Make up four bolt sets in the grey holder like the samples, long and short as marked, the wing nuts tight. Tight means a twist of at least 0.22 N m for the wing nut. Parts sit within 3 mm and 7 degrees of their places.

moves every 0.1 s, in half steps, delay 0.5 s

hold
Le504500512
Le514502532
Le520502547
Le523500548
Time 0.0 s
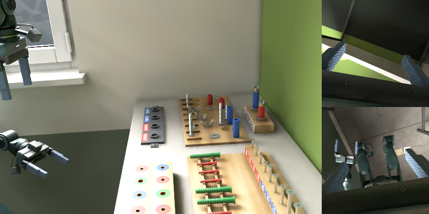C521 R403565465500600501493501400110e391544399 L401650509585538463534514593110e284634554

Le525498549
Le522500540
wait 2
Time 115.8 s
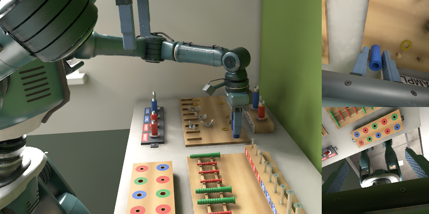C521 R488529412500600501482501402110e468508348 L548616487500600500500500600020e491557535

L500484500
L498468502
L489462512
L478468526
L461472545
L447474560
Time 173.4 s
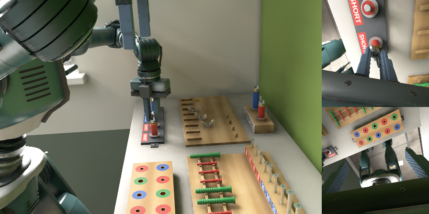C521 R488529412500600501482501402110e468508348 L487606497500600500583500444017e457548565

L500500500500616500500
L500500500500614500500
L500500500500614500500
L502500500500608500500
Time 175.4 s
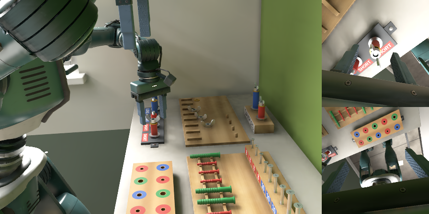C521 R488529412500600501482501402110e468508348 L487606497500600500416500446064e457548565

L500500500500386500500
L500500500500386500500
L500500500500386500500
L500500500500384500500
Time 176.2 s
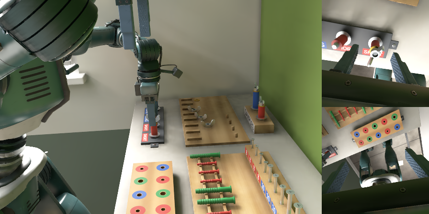C521 R488529412500600501482501402110e468508348 L487606497500600500516500401064e457548565

L500500500500386500500
L500500500500384500500
L500500500500384500500
L500500500500386500500
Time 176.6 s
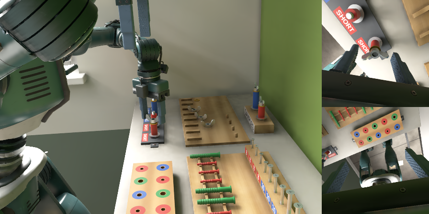C521 R488529412500600501482501402110e468508348 L487606497500600500584500446064e457548565

L500500500500386500500
L500500500498386500500e498496502
L500500500498386500500
L500500500500384500500
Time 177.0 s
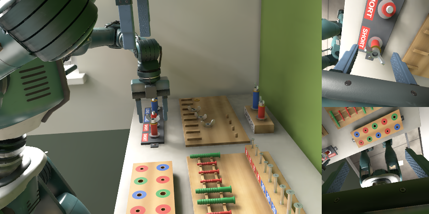C521 R488529412500600501482501402110e468508348 L487606497500600500596500527064e457549565

L500500500500384500500
L500500500500386500500
L500500500498386500500
L500500500498384500500
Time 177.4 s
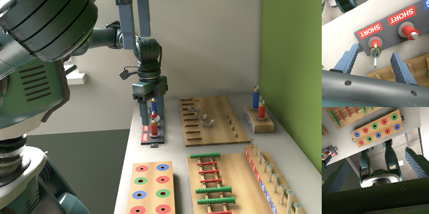C521 R488529412500600501482501402110e468508348 L487606497500600500544500590064e457549565

L500500500500386500500e502496500
L500500500500386500500
L500500500500384500500
L500500500500384500500
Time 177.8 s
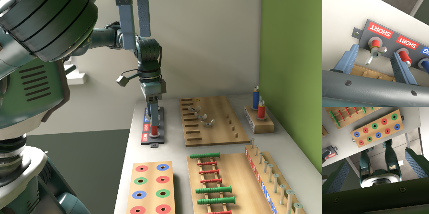C521 R488529412500600501482501402110e468508348 L487606497500600500462500593064e457550565

L500500500498394500500
L500500500498434500500
L500500500500474500500
hold
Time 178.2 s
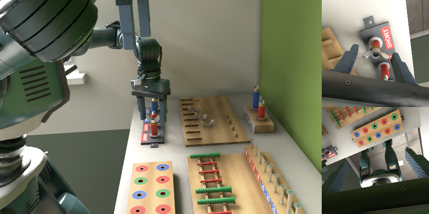C521 R488529412500600501482501402110e468508348 L487606497500600500406500533064e457549565

hold
L500500500500500500460
L500500500500500500460
L500500500500500500460
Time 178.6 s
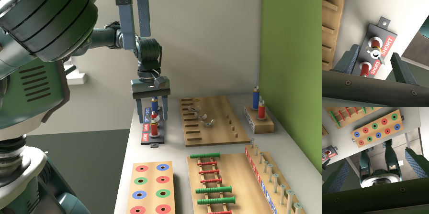C521 R488529412500600501482501402110e468508348 L487606497500600500402500482064e456550565

L500500500500500500463
hold
hold
hold
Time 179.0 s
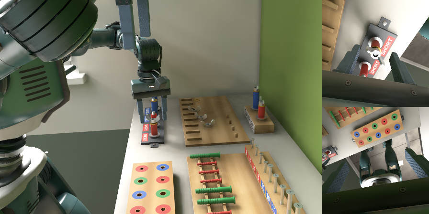C521 R488529412500600501482501402110e468508348 L487606497500600500402500482050e457550565

hold
L500500500500508500500
L500500500500548500500
L500500500500588500500
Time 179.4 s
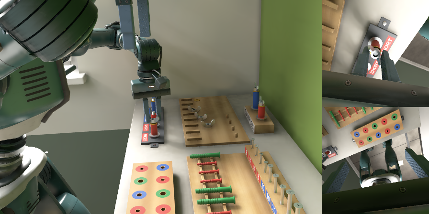C521 R488529412500600501482501402110e468508348 L487606497500600500402500482018e457550565

L500500500500610500500
L500500500500614498500
L500500500500614498500
L502500500502614500500
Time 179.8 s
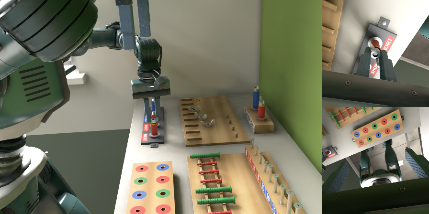C521 R488529412500600501482501402110e468508348 L487606497500600500400500496017e457550565

L502500500502616500500
L502500500500614500500e502492498
L500500500500614500500
L500500500500614498500
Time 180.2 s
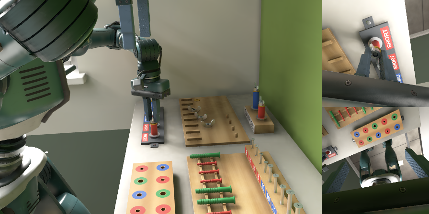C521 R488529412500600501482501402110e468508348 L487606497500600500428500570017e456550565

L500500500500616498500
L500500500502614500500
L500500500502614500500
L500500500500614500500
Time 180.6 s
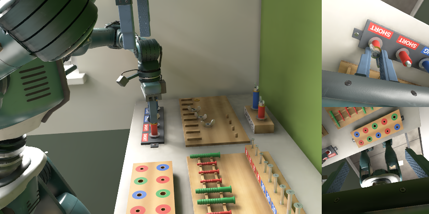C521 R488529412500600501482501402110e468508348 L487606497500600500504500600017e457549565

L500500500500614500500
L502500500500614500500
L502500500500614498500
L500500500500614498500
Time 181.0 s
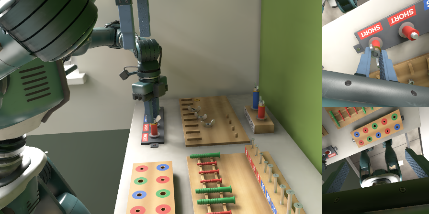C521 R488529412500600501482501402110e468508348 L487606497500600500577500564017e457549565

L500500500500614498500
L500500500502616500500
L500500500502614500500e504494499
L500500500500614500500
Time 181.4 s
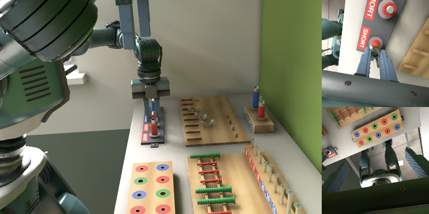C521 R488529412500600501482501402110e468508348 L487606497500600500599500486017e457549565

L500500500500614500500
L500500500500614500500
L500500500500616500500
L500500500500614500500
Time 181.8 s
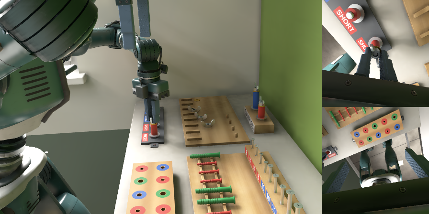C521 R488529412500600501482501402110e468508348 L487606497500600500556500417017e457549565

L500500500502614500500
L500500500502606500500
L502500500500568500500
hold
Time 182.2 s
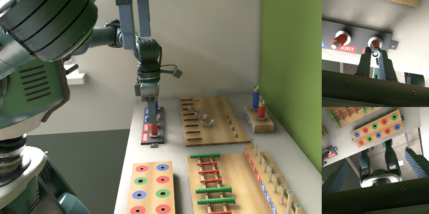C521 R488529412500600501482501402110e468508348 L487606497500600500476500403017e457548565

L502500500500504498500
L500500500
hold
L500500500500500500540
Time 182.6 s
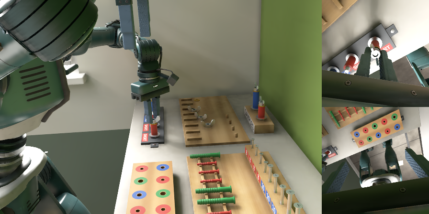C521 R488529412500600501482501402110e468508348 L487606496499600500419500442017e457548565

L500500500500500500540
L500500500500500500540
L500500500500500500533
hold
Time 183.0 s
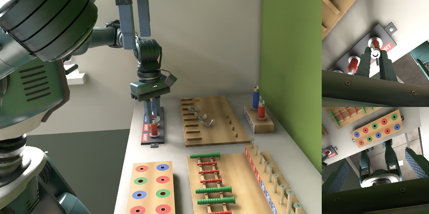C521 R488529412500600501482501402110e468508348 L487606497500600500418500443017e457548565

hold
hold
hold
L500500500500492500500
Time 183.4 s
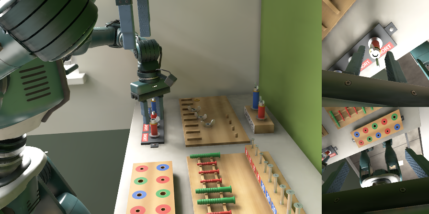C521 R488529412500600501482501402110e468508348 L487606497500600500418500443049e457548565

L500500500500456500500
L500500500500414500500
L500500500498394500500
L500500500498390500500
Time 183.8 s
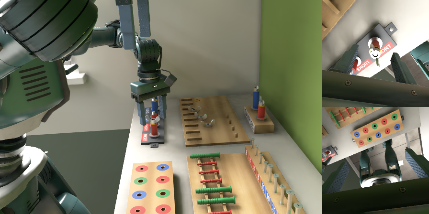C521 R488529412500600501482501402110e468508348 L487606497500600500418500443064e457548565

L500500500500390500500
L500500500500390500500
L500500500500388500500e502494500
L500500500500390500500
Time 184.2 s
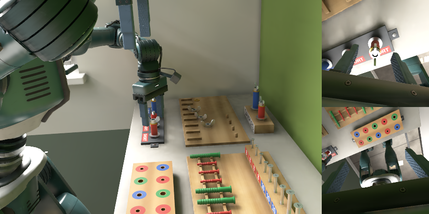C521 R488529412500600501482501402110e468508348 L487606496500600500457500410064e457549565

L500500500500390500500
L500500500500390500500
L500500500500388500500
L500500500500388500500
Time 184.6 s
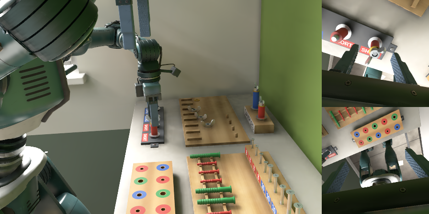C521 R488529412500600501482501402110e468508348 L487607497500600500536500407064e457548565

L500500500500388500500
L500500500498396500500
L500500500498434500500
hold
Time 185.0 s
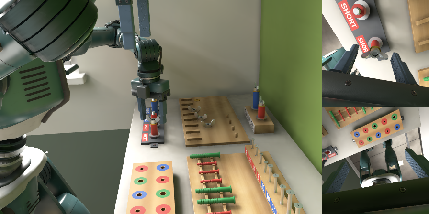C521 R488529412500600501482501402110e468508348 L487606497500600500592500461064e457549565

hold
hold
L500500500502500500460
L500500500502500500460
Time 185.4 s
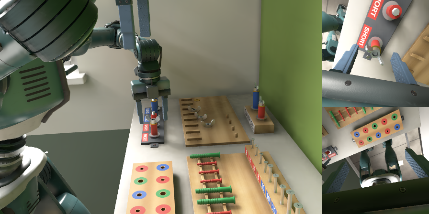C521 R488529412500600501482501402110e468508348 L487606497500600500596500529064e457549565

L500500500500500500460
L500500500500500500460
L500500500500500500460
L500500500500500500464
hold
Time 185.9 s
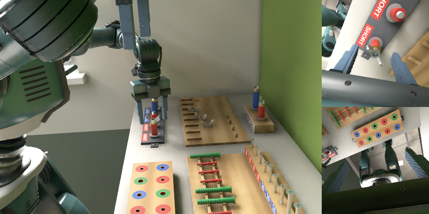C521 R488529412500600501482501402110e468508348 L487606497500600500595500530059e457549565

hold
hold
hold
L500500500500522500500
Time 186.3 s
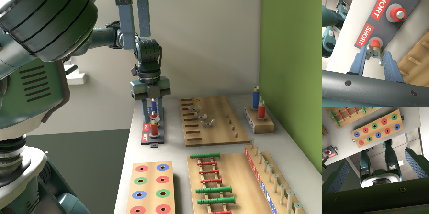C521 R488529412500600501482501402110e468508348 L487606496500600500595500530023e457549565

L500500500500562500500
L500502500500592500500
L500502502500602500500
L500502502500602500500
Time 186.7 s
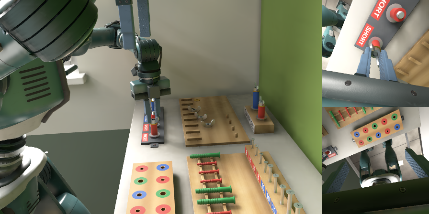C521 R488529412500600501482501402110e468508348 L487606497500600500595500530017e457549565

L500500500500600500500
L500500500502600498500
L500502500502602498500
L500502500500604500500e500492502
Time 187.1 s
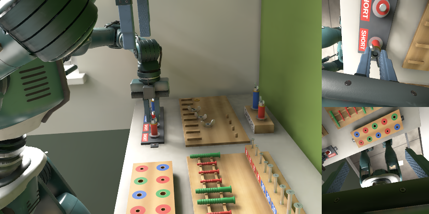C521 R488529412500600501482501402110e468508348 L487606497500600500596500473017e457549565

L500502500500604500500
L500500500500590500500
L500500500500568500500
L502500500500554500500
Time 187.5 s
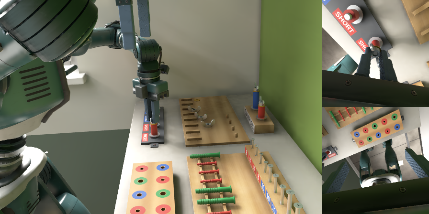C521 R488529412500600501482501402110e468508348 L487606497500600500553500415017e457549565

L502500500500548500500
L500500500502546500500
L500500500502546498500
L500500500500548500500
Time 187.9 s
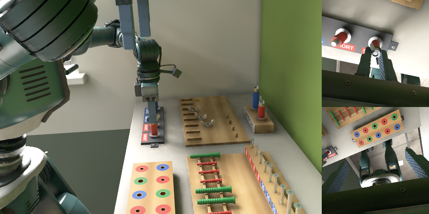C521 R488529412500600501482501402110e468508348 L487607497500600500491500400017e457548565

L502500500500548500500
L502500500500548500500
L500500500500548500500
L500500500500540498500
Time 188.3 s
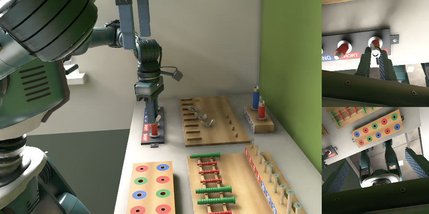C521 R488529412500600501482501402110e468508348 L487607497500600500458500409017e457548565

L500500500500528498500
L500500500500492500500
hold
hold
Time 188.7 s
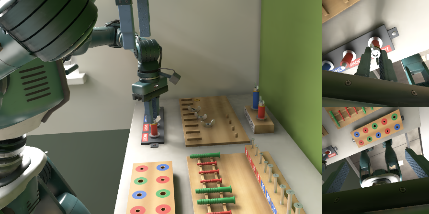C521 R488529412500600501482501402110e468508348 L487607497499600500429500429017e457548565

hold
hold
L500500500500484500500
L500500500500470500500
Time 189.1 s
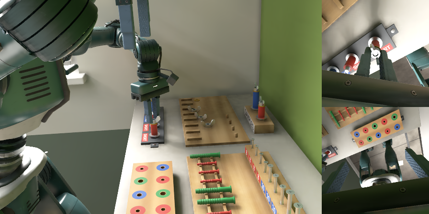C521 R488529412500600501482501402110e468508348 L487607497500600500428500431017e457548565

L500500500500478500500
hold
hold
L500500500500500500539
hold
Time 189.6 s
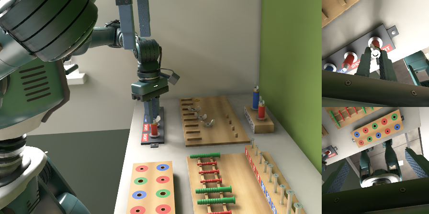C521 R488529412500600501482501402110e468508348 L487607497500600500436500424017e457548565

hold
hold
hold
hold
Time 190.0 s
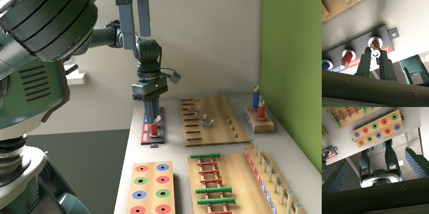C521 R488529412500600501482501402110e468508348 L487607497500600500438500422019e457548565

hold
hold
L500498500
L500482500
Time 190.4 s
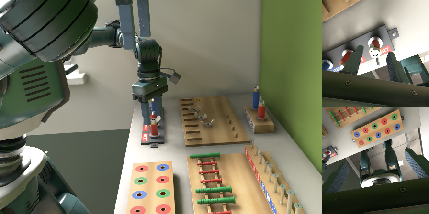C521 R488529412500600501482501402110e468508348 L487607497500600500438500422055e457548565

L500464500
L501444504
L504432509500494500500
L516444528500470502500
L528464549500444502500
L533484563500424500500
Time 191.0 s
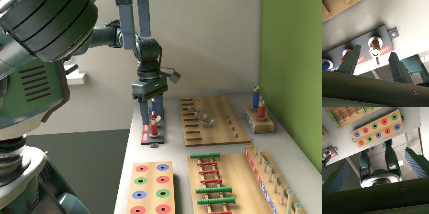C521 R488529412500600501482501402110e468508348 L487604497500600500438500422056e457547565

L536494568500414500500
L534498565500412500500
L533498561502412500500
L532498558502412500500
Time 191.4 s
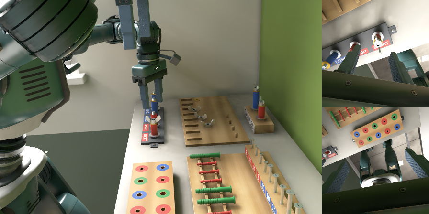C521 R488529412500600501482501402110e468508348 L489592501499600500450499413056e453543567

L530498556500412500500
L530498556500412498500
L529498552502412500500
L529498552502410500500
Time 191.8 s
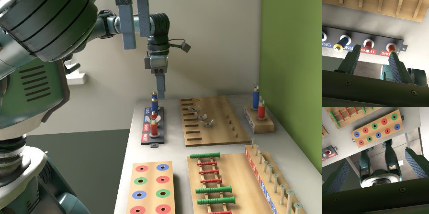C521 R488529412500600501482501402110e468508348 L497590515499600499510499401056e445539570

L527498551500412500500
L527498551500412498500
L527498551500410500500
L529498552500410500500
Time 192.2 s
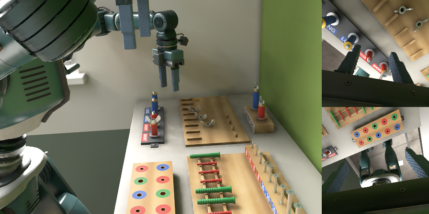C521 R488529412500600501482501402110e468508348 L503590527500600500569500427056e442537570

L529498552502412500500
L529498554502412500500
L530498556500412500500
L532498557500410500500
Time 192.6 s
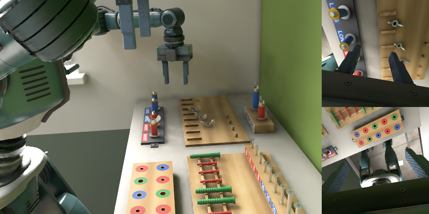C521 R488529412500600501482501402110e468508348 L509589538500600500599500485056e442537571

L534498559502410500500
L535498563502412500500
L536498566500414500500
L535500563500424498500
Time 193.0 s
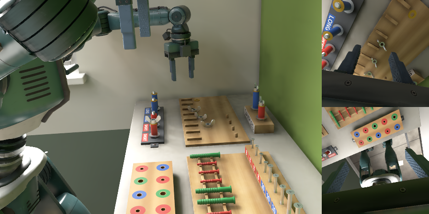C521 R488529412500600501482501402110e468508348 L515589550499600500588501548056e444538570

L530504556502438498500e528508492
L518512537502460500500e517502496
L509518516500482500500
L503516505
